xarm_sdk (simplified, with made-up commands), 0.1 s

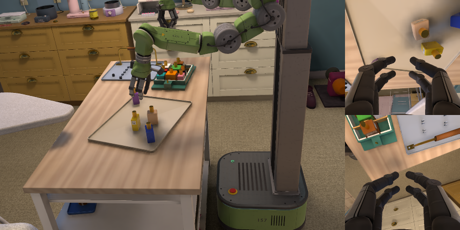R 483 -401 206, 0 0 -100, 94 -34 -1, 14, tips 18 -15 146, 18 15 147, -18 15 146, -18 -15 146. L 520 247 118, 25 -5 -97, 16 99 -1, 30, tips 18 23 146, 18 -23 146, -18 -23 146, -18 23 147. Base. Camera 136 1559 768, 17 -85 -49, -99 -14 -9
right.set_servo_cartesian([482.6, -401.4, 205.6, -179.7, -0.2, 69.9])
right.set_gripper_position(92)
right.move_thumb(18.4, -14.7, 146.2)
right.move_index(18.4, 14.9, 146.6)
right.move_middle(-18.4, 14.9, 146.4)
right.move_ring(-18.4, -14.5, 146.2)
left.set_servo_cartesian([519.5, 246.9, 117.9, -179.6, 15.0, 170.9])
left.set_gripper_position(203)
left.move_thumb(18.2, 23.0, 146.5)
left.move_index(18.4, -23.1, 146.3)
left.move_middle(-18.4, -23.1, 146.4)
left.move_ring(-18.4, 23.2, 146.5)
base.move(0.0, 0.0, 0.0)

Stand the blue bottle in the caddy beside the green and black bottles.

right.move_thumb(18.3, -14.4, 146.4)
right.move_index(18.4, 15.0, 146.9)
right.move_middle(-18.4, 14.5, 146.5)
right.move_ring(-18.4, -14.6, 146.2)
left.set_servo_cartesian([506.3, 295.5, 115.7, -179.8, 15.0, 160.8])
left.set_gripper_position(204)
left.move_thumb(18.2, 22.5, 146.4)
left.move_index(18.4, -23.2, 146.2)
left.move_middle(-18.4, -22.5, 146.4)
left.move_ring(-18.4, 22.5, 146.5)
